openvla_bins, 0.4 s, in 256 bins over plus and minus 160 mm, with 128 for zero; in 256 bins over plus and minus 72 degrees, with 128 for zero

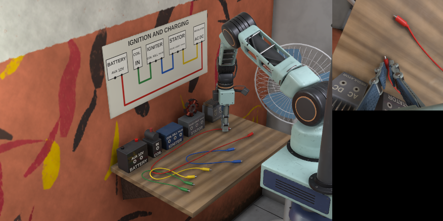R 248 66 1947, 5 89 46, 5 46 -89, 10. Base. Camera 986, -5 -89 -46

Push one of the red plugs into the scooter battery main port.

122 107 112 128 123 126 0 128 128 128
